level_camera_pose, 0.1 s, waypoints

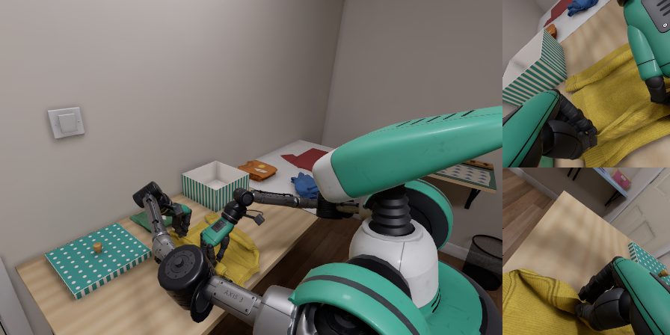R -86 616 644, -6 100 -7, -74 -9 -66, 1, tips 15 36 125, 21 52 126, 4 52 127, -13 48 123, -28 49 109. L -210 589 746, -1 100 1, -53 0 -85, 0, tips 15 -39 125, 21 -51 126, 4 -48 126, -12 -47 122, -28 -48 109. Base. Camera 648, 2 41 91, 100 -5 0
R479654411494600493426491434001t500500500i500500500m500500500r500500500l500500500 L448647436499600501447500415000t500500500i500500500m500500500r500500500l500500500 B500500500

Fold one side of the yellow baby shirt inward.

R478654411487598483427479436000t506545474i498475486m502483491r500499499l500501500 L448649436500600501448501415000t506455472i496527485m502514492l500499500 B500501500
